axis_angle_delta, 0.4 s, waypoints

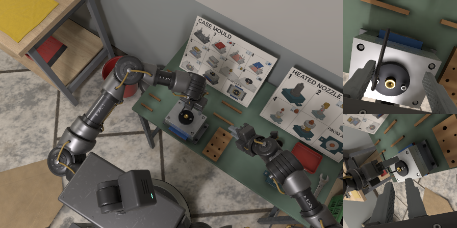R 484 -192 297, 30 64 -71, -30 -64 -71, 18. L 547 15 147, -1 0 -100, -3 -100 0, 72. Base. Camera 82 -179 1347, 30 20 -93, 51 -86 -2

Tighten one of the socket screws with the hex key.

right position: -0.1 0.0 0.0; rotation: 0.83 -0.48 0.29 0.1
left position: -4.5 -4.1 0.0; rotation: -0.02 -0.12 0.99 4.8
base: 0.0 0.0 0.0
